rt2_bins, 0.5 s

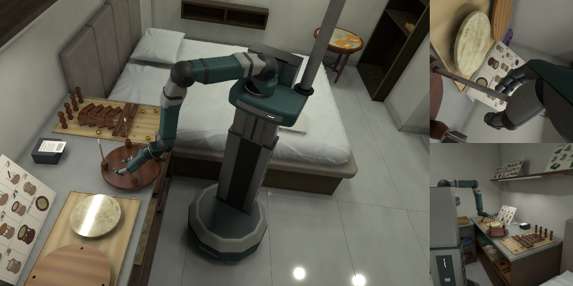R 509 -420 962, 13 -86 -49, 99 15 1, 41, tips 15 19 124, 24 75 125, 7 75 125. Base. Camera 1148 271 2048, -66 -26 -71, -46 88 11

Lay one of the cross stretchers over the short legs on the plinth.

0 69 85 170 168 122 79 161 128 130 128 128 127 128 128 128 128 128 128 128
